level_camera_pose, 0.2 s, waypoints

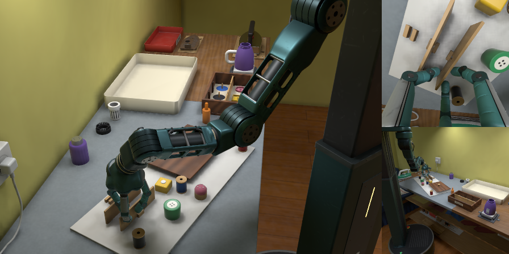R -166 765 807, 0 100 0, 86 0 -52, 27, tips 0 -22 153, 19 11 152, -19 11 152. Base. Camera 1616, 0 53 85, 100 1 0
R459691452500600500586500448027t500500500i500500500m500500500 B500500500

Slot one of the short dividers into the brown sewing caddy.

R459691452500600500586500448019t500505500i496498500m504498500
